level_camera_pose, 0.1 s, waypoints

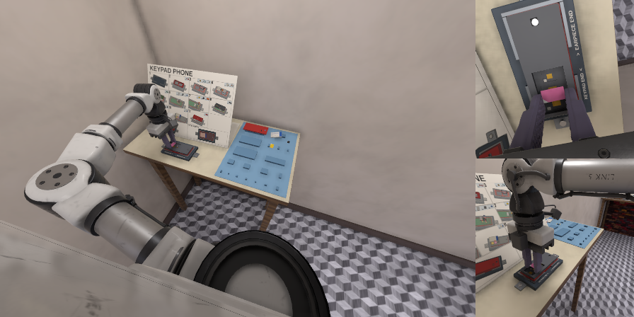R -296 493 505, 3 100 -2, -35 0 -94, 25. Camera 530, 0 77 64, 100 0 0
R426623376503600498465500406025

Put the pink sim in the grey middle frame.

R426624376503600499465500406023
